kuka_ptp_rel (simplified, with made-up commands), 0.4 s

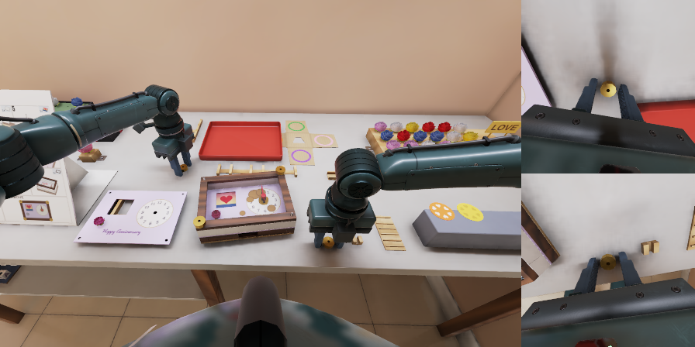R joints 92 44 -108 123 81 -75 -98, 358 -148 13, 1 -1 -100, -2 -100 1, 36. L joints 83 28 -92 56 88 -82 99, 600 230 12, 0 0 -100, 94 -34 0, 36. Torso joints 326. Base. Head 0 44. Camera 111 0 458, 72 0 -69, 0 -100 0

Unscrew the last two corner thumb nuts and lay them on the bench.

R: PTP_REL {A1 2.18, A2 0.67, A3 1.82, A4 1.10, A5 2.94, A6 -2.02, A7 -0.27}
L: PTP_REL {A1 1.90, A2 0.73, A3 0.87, A4 1.56, A5 0.32, A6 -2.37, A7 0.69}
